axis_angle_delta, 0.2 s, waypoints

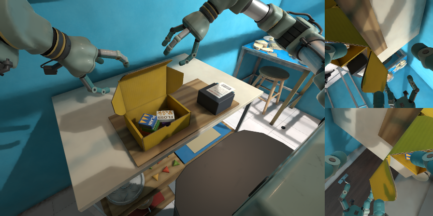R 544 -116 280, 30 64 -71, -95 15 -28, 94, tips 0 -56 147, 47 27 147, -48 28 147. L 542 116 281, 32 -63 -71, 95 16 28, 95, tips 0 56 146, 48 -28 147, -47 -27 147. Base. Camera 110 213 503, 62 -40 -67, -56 -83 -3

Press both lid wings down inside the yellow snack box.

right position: 0.9 -0.6 -0.6; rotation: 0.66 0.51 0.55 12.8; gripper: 9.9; thumb: 0.0 -0.2 0.0; index: 0.3 0.2 0.0; middle: -0.2 0.2 0.0
left position: 0.9 0.5 -0.6; rotation: -0.64 0.53 -0.56 13.4; gripper: 10.0; thumb: 0.0 0.2 0.0; index: 0.3 -0.2 0.0; middle: -0.2 -0.1 0.0
base: 0.0 0.0 0.0
